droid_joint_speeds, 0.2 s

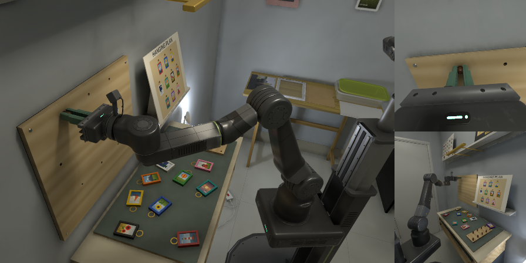R joints -15 40 56 -97 39 99, 839 81 524, 92 -39 0, -39 -92 0, 12. Torso joints 419. Base. Camera 573 741 953, -10 -80 -59, -100 8 6

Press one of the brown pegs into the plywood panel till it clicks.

[0.00, -0.01, 0.02, -0.01, -0.01, 0.01, 0.73, 0.000, 0.000, 0.000, 0.00]
